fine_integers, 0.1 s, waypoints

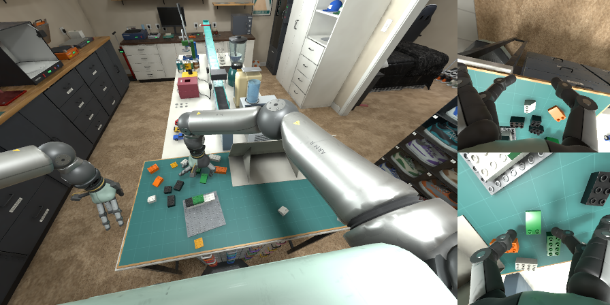R 554 54 62, 0 -1 -100, 25 97 -1, 59, tips 0 -39 145, 23 103 129, 0 38 146, -23 103 129. L 463 410 63, 0 0 -100, 99 16 0, 60, tips 0 40 145, 23 -102 129, 0 -38 146, -23 -102 129. Base. Camera 133 -9 695, 64 -10 -76, -15 -99 0
55438,5374,6237,-4019,-31137,124,5924,0,-3908,14455,2303,10252,12931,0,3786,14617,-2303,10255,12922,46316,41015,6280,20348,23876,28,5980,0,3954,14464,2303,-10217,12944,0,-3796,14627,-2303,-10218,12943,0,0,0

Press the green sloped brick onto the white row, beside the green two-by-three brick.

55737,5332,6125,-4592,-31038,106,6103,0,-3945,14457,2303,10157,12940,0,3822,14620,-2303,10246,12930,46315,40992,6262,20373,23870,15,6025,0,4010,14455,2303,-10225,12936,0,-3772,14626,-2303,-10226,12934,61,-22,0
